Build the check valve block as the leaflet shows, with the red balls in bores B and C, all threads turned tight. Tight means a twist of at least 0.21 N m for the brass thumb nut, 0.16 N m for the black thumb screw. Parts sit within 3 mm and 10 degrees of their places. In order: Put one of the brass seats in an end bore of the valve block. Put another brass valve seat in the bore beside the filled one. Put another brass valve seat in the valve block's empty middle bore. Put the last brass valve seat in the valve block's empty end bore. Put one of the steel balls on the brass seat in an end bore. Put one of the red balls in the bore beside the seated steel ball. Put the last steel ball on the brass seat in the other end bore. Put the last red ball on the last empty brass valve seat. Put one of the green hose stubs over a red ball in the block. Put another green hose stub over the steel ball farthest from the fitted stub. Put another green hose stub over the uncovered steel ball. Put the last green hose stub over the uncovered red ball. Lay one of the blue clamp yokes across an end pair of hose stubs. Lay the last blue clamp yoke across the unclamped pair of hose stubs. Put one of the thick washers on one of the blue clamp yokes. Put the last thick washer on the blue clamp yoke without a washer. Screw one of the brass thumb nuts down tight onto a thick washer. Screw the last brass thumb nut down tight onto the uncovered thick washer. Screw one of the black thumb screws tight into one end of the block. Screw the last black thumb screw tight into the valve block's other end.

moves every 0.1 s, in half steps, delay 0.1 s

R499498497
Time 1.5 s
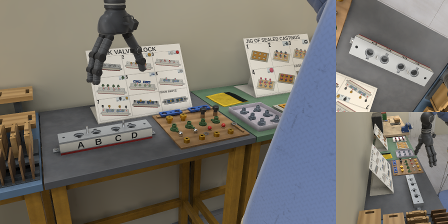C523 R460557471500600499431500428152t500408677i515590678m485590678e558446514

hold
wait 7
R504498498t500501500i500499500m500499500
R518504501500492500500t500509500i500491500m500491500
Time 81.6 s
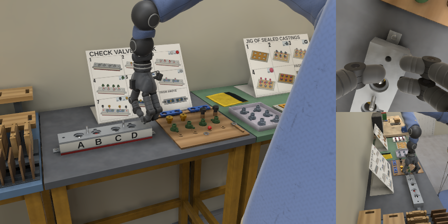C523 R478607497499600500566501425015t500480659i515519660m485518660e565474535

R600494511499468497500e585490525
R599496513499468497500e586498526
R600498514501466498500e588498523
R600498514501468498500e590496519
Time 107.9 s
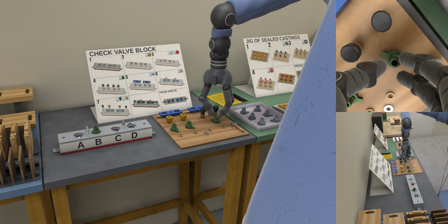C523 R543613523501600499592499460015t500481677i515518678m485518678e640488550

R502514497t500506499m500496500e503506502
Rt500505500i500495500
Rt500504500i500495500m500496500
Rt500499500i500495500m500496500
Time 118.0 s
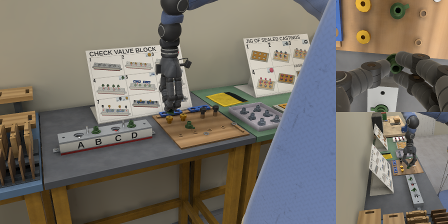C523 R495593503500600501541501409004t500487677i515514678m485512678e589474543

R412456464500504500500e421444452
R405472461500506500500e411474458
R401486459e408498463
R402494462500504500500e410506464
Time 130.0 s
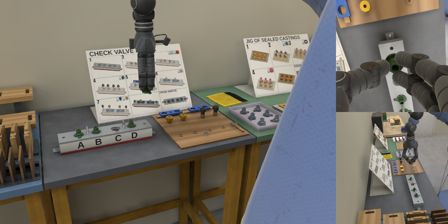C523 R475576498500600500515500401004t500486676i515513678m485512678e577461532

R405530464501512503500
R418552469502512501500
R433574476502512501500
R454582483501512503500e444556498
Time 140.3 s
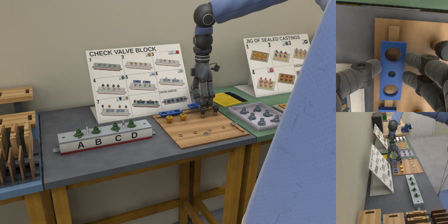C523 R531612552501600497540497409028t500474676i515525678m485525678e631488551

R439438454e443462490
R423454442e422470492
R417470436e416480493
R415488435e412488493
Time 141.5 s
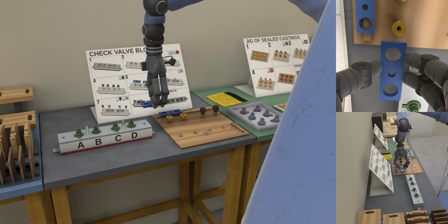C523 R483599517502600497540497409028t500474676i515525678m485525678e581477542

R416496433e412508468
R414496432e412506464
R415498435e413510462
R413496434e413512459
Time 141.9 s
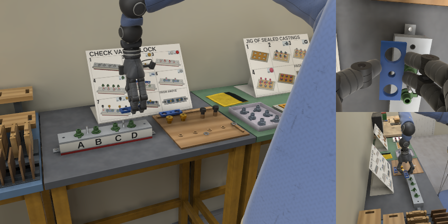C523 R462599502502600497540496409028t500474676i515525678m485525678e557477532

R413498434e415512456
R413498434e415512451
R418500434e417514448
R425502441e428516452
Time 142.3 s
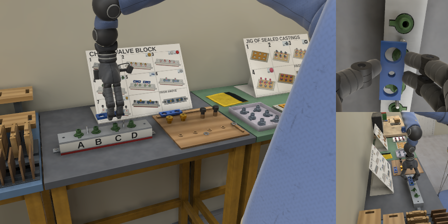C523 R444599489502600497540496409028t500474676i515525678m485525678e538479521

R438502451e442516460
R457506466e459518474
R472508477e470516483
R486506488e484512491
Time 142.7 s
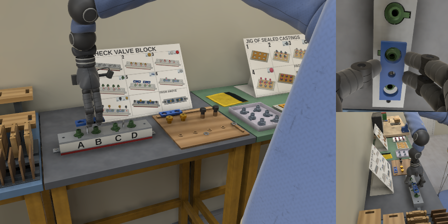C523 R433601481502600497540496409028t500474676i515525678m485525678e530481515

hold
hold
hold
hold
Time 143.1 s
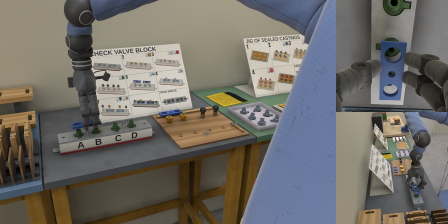C523 R431602479502600497540497409028t500474676i515525678m485525678e528481514

R500498500499502502500
R501500503498502503500
R502502501
R501502498499500502500
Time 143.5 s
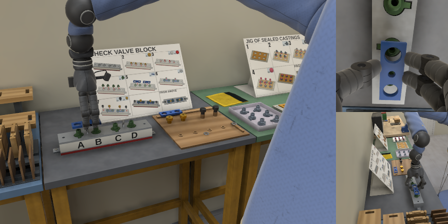C523 R431602480500600496539496408028t500474676i515525678m485525678e530482516

R500504496
R499506497
R499508497
R499508497
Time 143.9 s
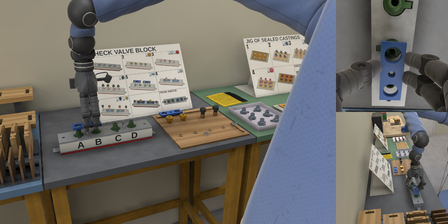C523 R431604480500600496539496408028t500474676i515525678m485525678e529484516

R499510497
R501510498
R502508497
R502506497
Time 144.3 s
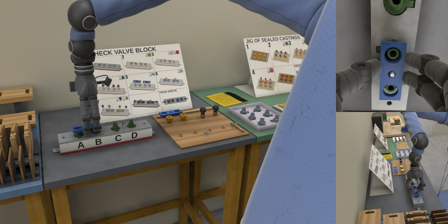C523 R431607480500600496539496408028t500474676i515525678m485525678e529485516

hold
R499500497
hold
hold
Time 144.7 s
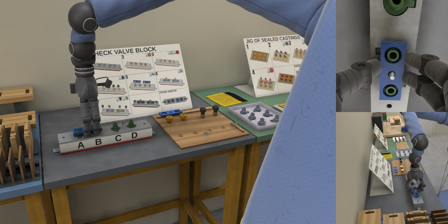C523 R431608480500600496539496408028t500474676i515525678m485525678e529486517

Rt500511497i500491498m500490497
Rt500503499i500497499m500497499
Rt500499500i500501500m500501500
Rt500498500i500502500m500503500
Rt500497500i500504500m500504500
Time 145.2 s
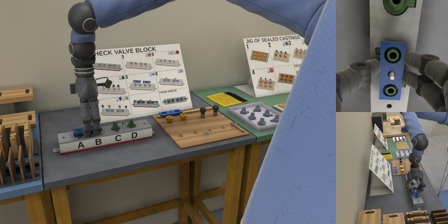C523 R431608480500600496539496408031t500473676i515526678m485526678e529486517

Rm500504500
Rt500497500i500503500
Rt500498500i500502500m500502500
Rt500498500
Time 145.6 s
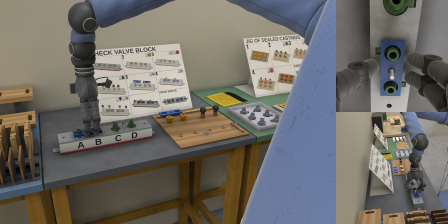C523 R431608480500600496539496408040t500468676i515531678m485531678e529486517

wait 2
R501496498m500499500
R501482498t500502500i500499500
R506468501t500506499i500496499m500495499
R523462516t500502500i500499500m500498500
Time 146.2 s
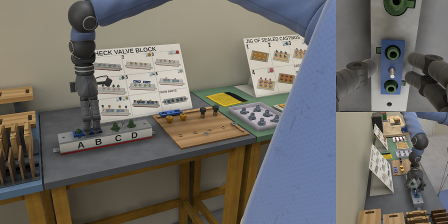C523 R431605480500600496540496408039t500469676i515530678m485530678e529485517

R541466533501500498500t500506499i500495499m500495499e538476522
R559472550t500498501i500500501m500501501e555478534
R570482559e566484542
R576490564i500502501
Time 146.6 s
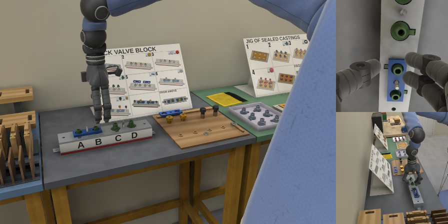C523 R443599490500600496539496408034t500471676i515528678m485528678e542479524

R576492564m500501500
R576496564
R576498564502500497500e570498538
R579498564e571496534
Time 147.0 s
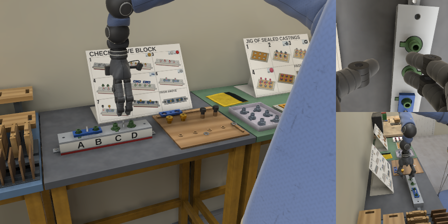C523 R457599503500600496540496408036t500470677i515529678m485529678e555478532

R577496563e573498533
R576496564e576500532
R578498565e577502530
R578498565e579502527
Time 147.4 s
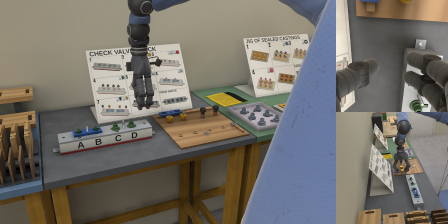C523 R473599517501600497540497408036t500470677i515529678m485529678e572477539

R579502564
R577508563
R574516561
R561526551e555518517
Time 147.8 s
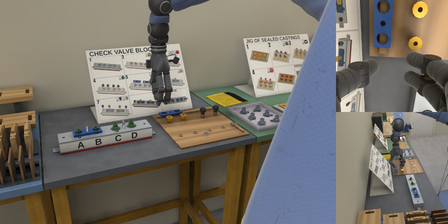C523 R490600531501600497540497408036t500470677i515529678m485529678e589478545

R545532538
R528532523
R513528510
R504516500
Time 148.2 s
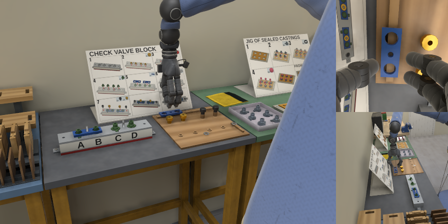C523 R499608539501600496540496408036t500470677i515529678m485529678e599483548

hold
hold
hold
hold
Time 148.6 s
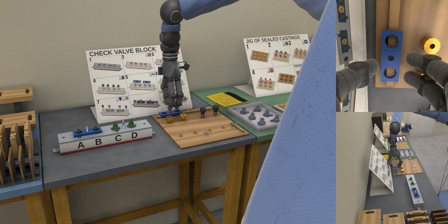C523 R499609539501600497539497408036t500470677i515529678m485529678e599483548

R498522499
R498542499500498500500
R498544499
R499530497
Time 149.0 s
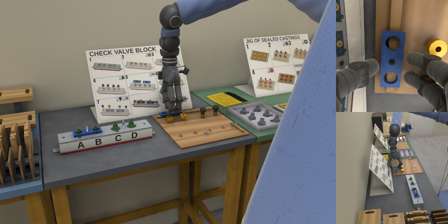C523 R499616539502600496540496409036t500470677i515529678m485529678e597487549

R500512496
hold
hold
Rt500505500i500495500m500495500
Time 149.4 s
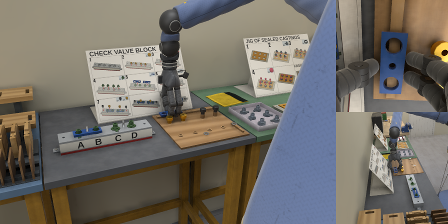C523 R499618539501600497540496409036t500470677i515529678m485529678e597488550

hold
Rt500501500i500499500m500499500
Rt500505498i500496498m500496498
Rt500511496i500491497m500492497
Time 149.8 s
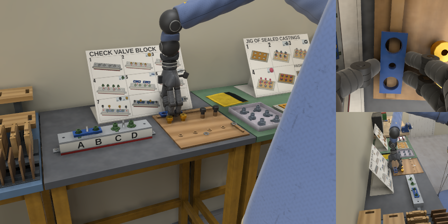C523 R499618539501600497540496409031t500473677i515526678m485526678e597488550

Rt500516494i500488496m500488496
Rt500517494i500487496m500488496
Ri500487496m500487496
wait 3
R499484497
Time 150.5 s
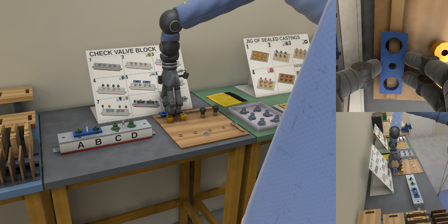C523 R499618539501600497540496409028t500474676i515526678m485525678e597488550

R499468497e499484495
R495450493e496474491
R487438483e493470489
R471434462e477470484
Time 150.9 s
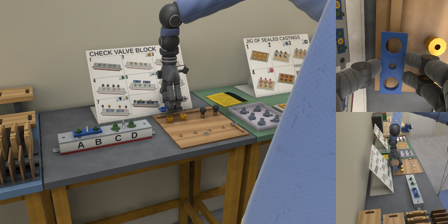C523 R498611538501600497540497409028t500474676i515525678m485525678e597485549

R456438445e456470480
R443452430
R437470425
R435484424
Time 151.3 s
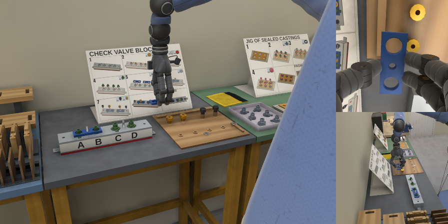C523 R488600526501600497540497409028t500474676i515525678m485525678e590478545

R435492421e422496476
R434496418e421498473
R436496419e422500471
R435498421
